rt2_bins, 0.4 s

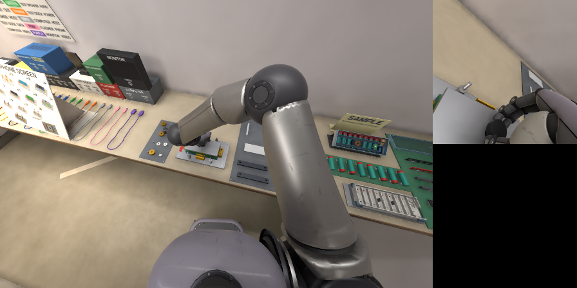R 454 77 70, 0 0 -100, 80 -60 0, 18, tips 14 24 104, 20 53 105, 6 54 105, -8 36 47. Base. Head 2 58. Camera 120 3 598, 53 2 -85, 4 -100 0

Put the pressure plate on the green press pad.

0 128 128 117 128 128 128 247 128 128 128 128 128 128 128 128 128 128 128 128 128 128 128 128 128
